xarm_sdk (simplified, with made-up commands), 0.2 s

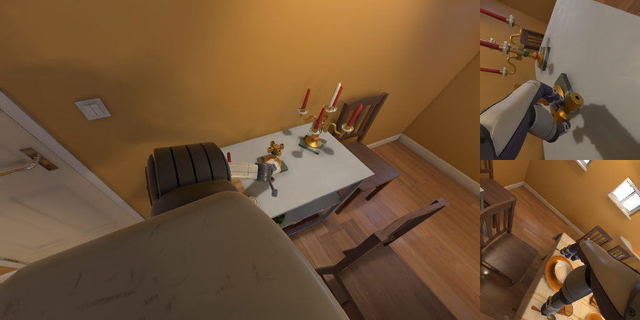R 488 -390 1321, 0 0 -100, 100 0 0, 96, tips 15 -12 123, 21 106 124, 4 106 125, -13 107 122, -28 104 102. L 427 500 858, -4 48 -88, -100 -8 0, 25, tips 15 -26 124, 23 -66 125, 6 -66 125, -10 -40 59, -21 -40 53. Base. Head 66 50. Camera 81 71 1601, 26 59 -77, 92 -40 0
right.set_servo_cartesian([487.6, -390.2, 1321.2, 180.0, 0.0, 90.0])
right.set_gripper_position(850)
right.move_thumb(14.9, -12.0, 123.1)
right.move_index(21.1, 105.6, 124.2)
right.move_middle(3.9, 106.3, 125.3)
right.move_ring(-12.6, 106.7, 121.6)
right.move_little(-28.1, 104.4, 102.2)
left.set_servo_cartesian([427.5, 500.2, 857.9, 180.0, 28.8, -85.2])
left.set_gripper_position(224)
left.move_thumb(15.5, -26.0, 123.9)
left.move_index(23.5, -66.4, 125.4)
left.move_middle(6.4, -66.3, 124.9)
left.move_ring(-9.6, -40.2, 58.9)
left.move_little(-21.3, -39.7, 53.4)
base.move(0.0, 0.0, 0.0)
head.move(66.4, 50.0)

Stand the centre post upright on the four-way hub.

right.set_servo_cartesian([487.6, -390.6, 1321.0, 180.0, 0.0, 90.0])
left.set_servo_cartesian([427.3, 500.2, 867.8, 179.9, 28.9, -85.3])
left.set_gripper_position(95)
left.move_thumb(18.2, -54.7, 113.3)
left.move_index(21.7, -50.7, 120.6)
left.move_middle(5.5, -52.3, 118.9)
left.move_ring(-9.7, -41.0, 57.3)
left.move_little(-21.3, -40.7, 51.4)
head.move(66.3, 50.0)
